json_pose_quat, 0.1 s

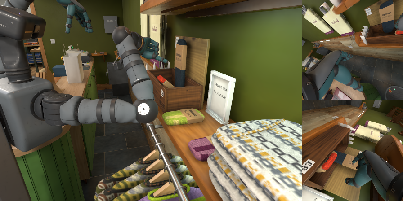R 450 -344 219, 63 -64 -44, 71 70 0, 38, tips 15 11 125, 15 84 126, 6 44 74, -10 40 66, -21 39 60. L 324 -8 337, 0 0 -100, -100 0 0, 96, tips 15 12 123, 21 -106 124, 4 -106 125, -13 -107 122, -28 -104 102. Camera -223 -701 348, 79 48 -38, 52 -85 -1
{"right": {"position": [0.450, -0.344, 0.219], "rotation": [0.487, 0.329, 0.783, -0.204], "gripper": 0.038, "thumb": [0.015, 0.011, 0.125], "index": [0.015, 0.084, 0.126], "middle": [0.006, 0.044, 0.074], "ring": [-0.010, 0.040, 0.066], "little": [-0.021, 0.039, 0.060]}, "left": {"position": [0.324, -0.008, 0.337], "rotation": [0.001, 0.707, -0.707, -0.001], "gripper": 0.096, "thumb": [0.015, 0.012, 0.123], "index": [0.021, -0.106, 0.124], "middle": [0.004, -0.106, 0.125], "ring": [-0.013, -0.107, 0.122], "little": [-0.028, -0.104, 0.102]}}

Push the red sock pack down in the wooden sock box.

{"right": {"position": [0.436, -0.324, 0.183], "rotation": [0.486, 0.329, 0.784, -0.203], "gripper": 0.062, "thumb": [0.015, -0.007, 0.124], "index": [0.015, 0.100, 0.125], "little": [-0.021, 0.039, 0.059]}}
